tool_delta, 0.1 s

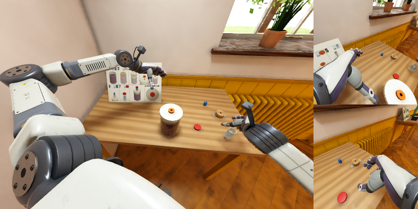R 370 433 319, -23 78 58, 92 -1 38, 60, tips 15 9 125, 24 85 126, 6 85 125, -10 40 66, -21 39 60. L 17 318 511, 56 77 -30, -47 0 -88, 96, tips 15 31 112, 21 -125 112, 4 -125 113, -12 -126 110, -29 -121 89. Base. Head 36 44. Camera 578, 0 70 72, 100 0 0

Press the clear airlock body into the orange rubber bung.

R470529504495502506499t500500500i500500500m500500500r500500500l500500499 L500500500t500500500i500500500m500500500r500500500l500500500 B500500500 E499500
